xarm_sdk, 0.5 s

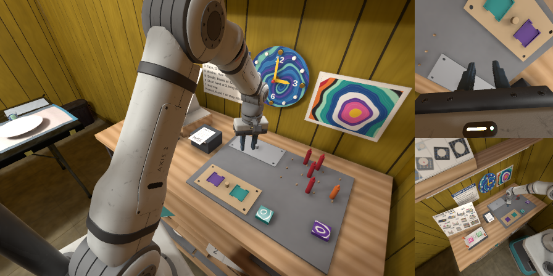R 565 159 160, 0 1 -100, -85 53 0, 30. Camera 114 -206 660, 46 63 -63, 79 -61 -4
arm.set_servo_cartesian([565.0, 159.1, 159.5, 179.7, 0.2, -122.0])
arm.set_gripper_position(233)

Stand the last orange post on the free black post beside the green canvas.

arm.set_servo_cartesian([626.2, 49.2, 148.9, 180.0, 0.2, -123.4])
